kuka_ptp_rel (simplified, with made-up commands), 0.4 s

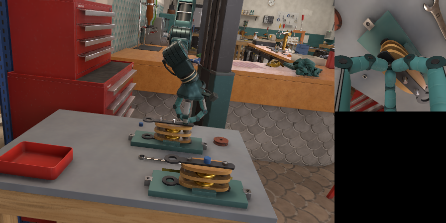R joints -68 42 49 38 -104 74, 203 478 941, 1 0 -100, 100 -1 1, 9, tips 0 -13 135, 10 6 135, -11 6 135. Torso joints 801. Base. Camera 545 1287 1277, -29 -90 -33, -96 28 10

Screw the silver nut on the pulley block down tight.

PTP_REL {A1 -0.88, A2 -12.24, A3 22.48, A4 -4.97, A5 21.45, A6 43.47}
GRIP(0.0)
SET_thumb({thumb_x 0.0, thumb_y 1.4, thumb_z -0.2})
SET_index({index_x -3.4, index_y -1.8, index_z -1.8})
SET_middle({middle_x 2.7, middle_y -2.1, middle_z -1.9})
